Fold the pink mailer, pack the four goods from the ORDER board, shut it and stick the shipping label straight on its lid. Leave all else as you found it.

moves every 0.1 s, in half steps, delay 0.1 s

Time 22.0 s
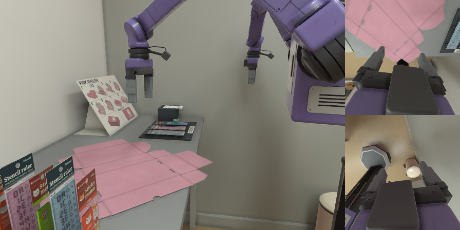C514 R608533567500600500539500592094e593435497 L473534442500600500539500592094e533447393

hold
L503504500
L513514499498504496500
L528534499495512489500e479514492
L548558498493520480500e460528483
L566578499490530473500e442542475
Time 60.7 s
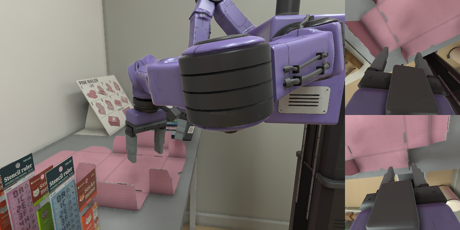C514 R505570450473596494519511598049e535442489 L479564398493599509581500559075e511507314

R509524512521504525494e475524447 L458490499485568524500
R498534509516504522500e455546474 L458490499485568524500
R490544507511502515496e442560497 L459490502485568524503
R481552509e438568517 L458490504486568522500
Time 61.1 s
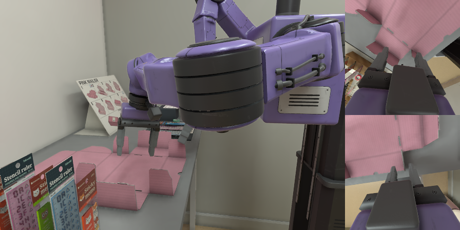C514 R507574452458590507520501598030e530448479 L471562398481598505597518517075e510508316

R478552509e444568529 L460490503486564522500
R484536505502500501500e462548524 L472492501489546515500
L487496501494524508500
R497504500
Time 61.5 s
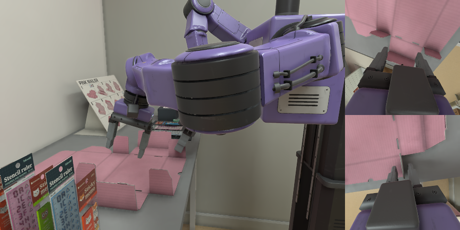C514 R504582453456589509520500598030e523456482 L465561398472596506595528484078e510509316

hold
hold
L500500500
hold
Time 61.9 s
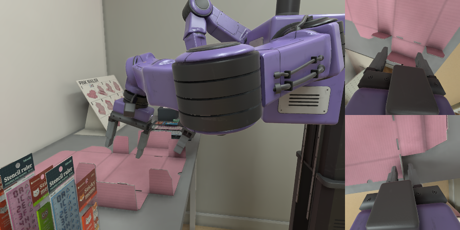C514 R503582453455589509520500598030e522457483 L465561398472596506594529480078e510509316

hold
R496510499500502500486e491516506
R490518500e485526511
R492520501
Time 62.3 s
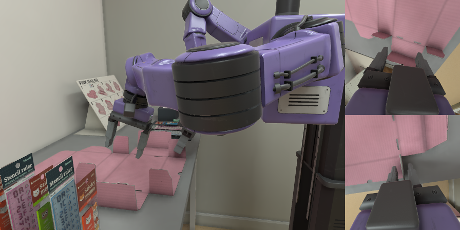C514 R503583453455589509520500598017e522458483 L465561398472596506594529481078e510509316

R494512501499500502484
hold
hold
hold
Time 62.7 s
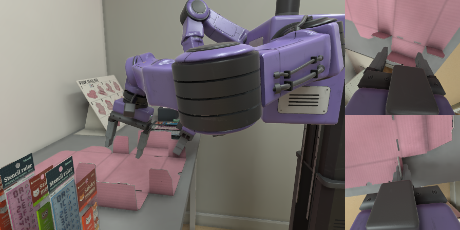C514 R502585453455589509521500598006e520461484 L465561398472596506594529481078e510509316

R499502502500500497500
R498500503498502489500
R495496504496502475500
R492492504492502457500
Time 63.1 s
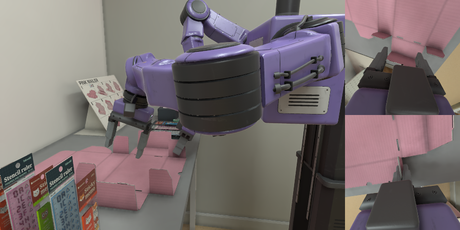C514 R502585453458590509521500598006e521459486 L465561398472596506594529481078e510509316

R488488503487502446500e512492568
R480488503483502435500e500530609
R476488502479502427500e486576634
R475490504477502416500e480606619
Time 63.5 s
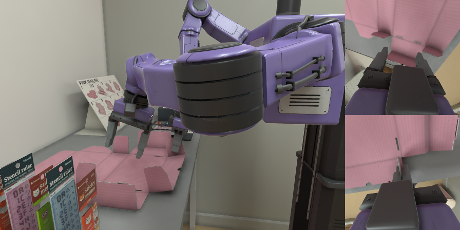C514 R500583453488599504521498598006e522462501 L465561398472596506594529481078e510509316

R475492504476502408500e469632579
R474496505477502403500e461638526 L498504499
R473500503475502405500e457640484 L496518499
R476504502478502415500 L494530501500502500500
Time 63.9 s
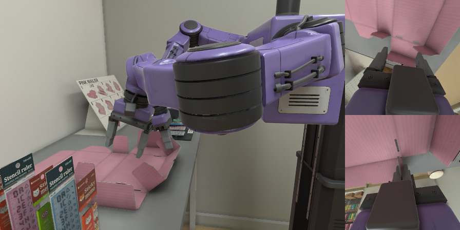C514 R495580455541591493521499598006e516484510 L465561398471596506594529481078e510509316

R480506500483502433500 L496538502
R486508499487500453500 L499534502
R493508500493500475500 L500528500
L500524500
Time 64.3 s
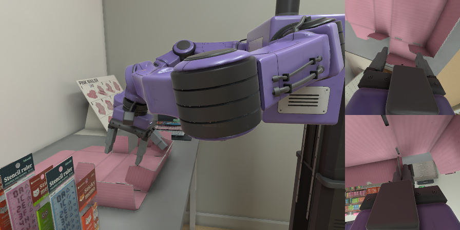C514 R492580455572568484521500598006e512499501 L465567398472596506594529480078e510511317

R501506498500500497500 L500520500
L500514500
hold
R501506498498500499519
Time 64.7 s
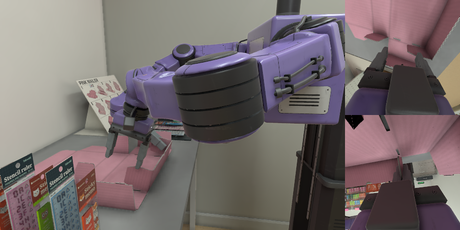C514 R491580455573566484521500598006e512499500 L465568398472596506593529480077e510512317

L496514502
R493504500501500506525 L492516501
R454490508507500525500 L485518504
R411482519511500545503 L482520504
